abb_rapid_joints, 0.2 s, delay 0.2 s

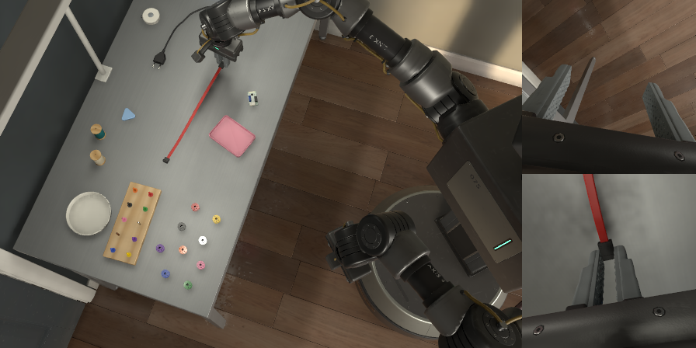R joints -46 125 2 67 -50 38 62, 453 -716 44, 2 -2 -100, 58 -82 2, 13. L joints 127 -5 -102 92 -69 36 -170, 451 -54 190, 0 -5 -100, 0 100 -5, 77. Torso joints 591. Camera 691 89 1472, -12 -30 -95, -90 44 -2
T_ROB_R: MoveAbsJ [-45.7,124.7,2.5,67.2,-50.3,38.1,62.5], vmax, fine, tool0;
T_ROB_R: g_MoveTo 12.8;
T_ROB_L: MoveAbsJ [126.9,-4.7,-102.0,91.7,-69.4,35.9,-170.0], vmax, fine, tool0;
T_ROB_L: g_MoveTo 77.0;
Set_torso [591.4];

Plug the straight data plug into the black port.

T_ROB_R: MoveAbsJ [-27.2,127.4,-0.9,76.4,-56.7,29.3,63.3], vmax, fine, tool0;
T_ROB_R: g_MoveTo 0.0;
T_ROB_L: MoveAbsJ [126.0,-2.9,-96.2,92.3,-63.0,33.8,-165.1], vmax, fine, tool0;
T_ROB_L: g_MoveTo 22.4;
